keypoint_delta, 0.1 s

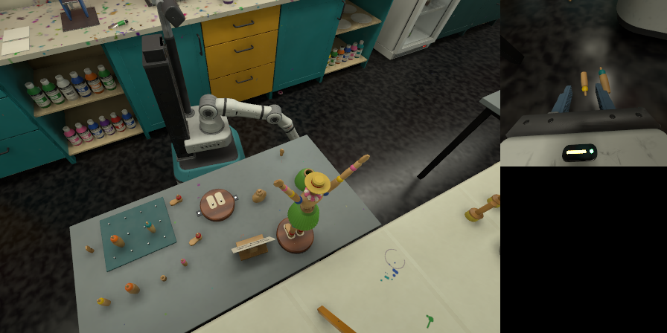R 247 1569 1073, -54 70 -47, -65 0 76, 45. Base. Camera 1662, 1 82 57, 100 -1 0

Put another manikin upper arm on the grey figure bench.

R494528496505505502502503500 B500500500
